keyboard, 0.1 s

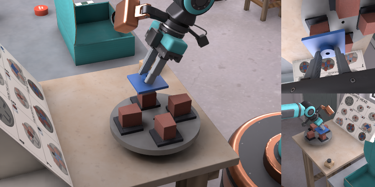R 22 580 885, -44 88 -17, 38 1 -92, 29. Camera 725, 1 58 81, 100 -1 0

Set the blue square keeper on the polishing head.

> d3 f5 s8 x29
